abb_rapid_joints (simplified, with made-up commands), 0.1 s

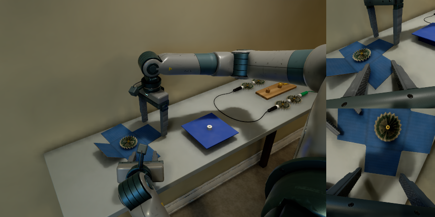R joints 64 34 -67 94 -112 99 -25, 632 -198 22, 0 0 -100, 98 -18 0, 106. L joints 3 -5 -16 121 -150 71 -32, 557 -57 18, 56 -69 -45, -78 -63 0, 58. Torso joints 679. Base. Camera 109 374 640, 52 -63 -57, -78 -62 -3
T_ROB_R: MoveAbsJ [63.6,33.6,-66.5,94.4,-111.6,98.9,-24.8], v10, fine, tool0;
T_ROB_R: g_MoveTo 106.1;
T_ROB_L: MoveAbsJ [2.8,-5.1,-15.8,120.7,-149.8,70.9,-32.2], v10, fine, tool0;
T_ROB_L: g_MoveTo 58.1;
Set_torso [679.4];
Set_base [0.0,0.0,0.0];

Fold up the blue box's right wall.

T_ROB_R: MoveAbsJ [63.5,33.5,-66.6,94.4,-111.7,98.8,-24.8], v20, fine, tool0;
T_ROB_L: MoveAbsJ [3.0,-5.1,-16.0,120.1,-150.6,71.6,-32.0], v60, fine, tool0;
Set_base [-0.1,-0.2,0.0];
